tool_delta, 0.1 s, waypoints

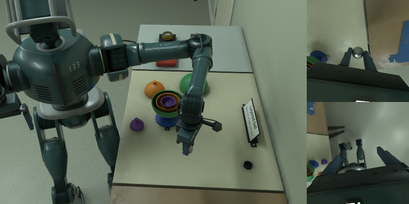R -441 701 594, 0 100 0, -96 0 -29, 110. L 107 868 648, 1 100 0, -47 0 -89, 35. Base. Camera 1039, -1 70 71, 100 2 0

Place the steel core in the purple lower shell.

R500500500 L500500499500500500494 B495496510
